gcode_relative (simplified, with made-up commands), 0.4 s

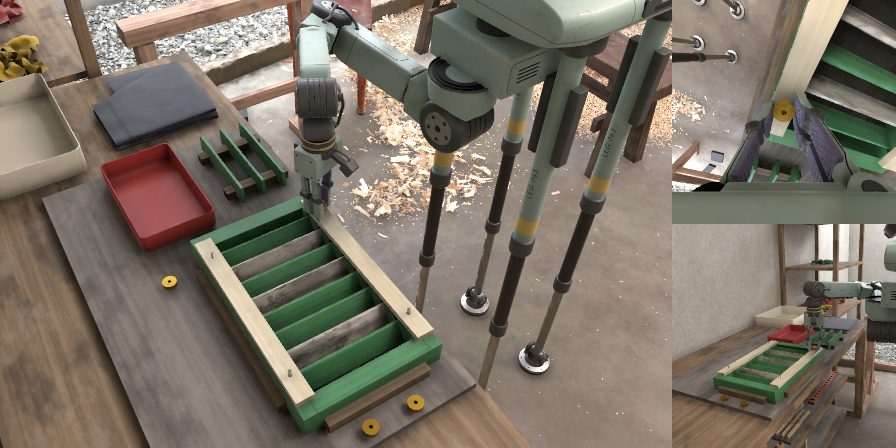R 513 -57 103, 0 0 -100, 95 32 0, 25. Base. Camera 1007 747 981, -39 -59 -71, -83 56 0

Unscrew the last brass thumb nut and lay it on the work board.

G91 G1 X-0.3 Y-0.8 Z0.1 A0.0 B0.0 C51.6 S0.4
